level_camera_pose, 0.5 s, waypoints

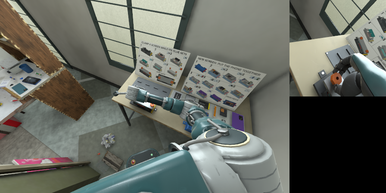R -87 632 404, -1 100 0, -4 0 100, 20, tips 7 30 123, 25 64 125, 6 65 125, -9 41 57, -21 41 52. Base. Head -18 57. Camera 692, 0 84 54, 100 0 0
R478658351499600500496500600020t500500500i500500500m500500500r500500500l500500500 B500500500 E500500

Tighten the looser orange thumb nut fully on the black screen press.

R479658351500600500540500592002t516539482i496481493m499480491r499502498l500501498 B500500499
